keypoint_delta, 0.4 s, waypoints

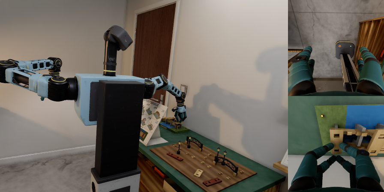R 358 476 1610, 16 98 11, -55 0 84, 12, tips 18 -12 131, 19 16 131, -19 6 130, -19 -5 130. L -549 288 1226, 0 100 0, 86 0 51, 112, tips 19 66 131, 19 -66 131, -19 -66 131, -19 66 131. Base. Camera 567, 2 18 98, 100 -9 0

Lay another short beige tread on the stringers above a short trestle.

R500511499491501511504501491t500511495i500483493m500487493r500513493 L500500500 B500500500
